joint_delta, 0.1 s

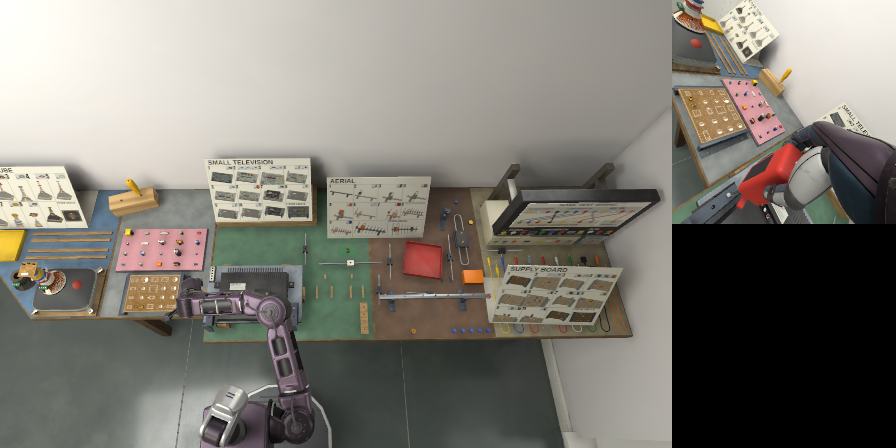R joints 108 -7 -99 85 73 -70 76, 478 208 1053, 0 -1 -100, 93 37 -1, 36, tips 13 15 105, 18 63 105, 4 63 105, -10 63 102, -24 59 92. Torso joints 663. Base. Camera 51 -251 2472, 43 -2 -90, -3 -100 1

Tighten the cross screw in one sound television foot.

R501501500503500499501486t503535487i499480495m500489497r501495499l500500500
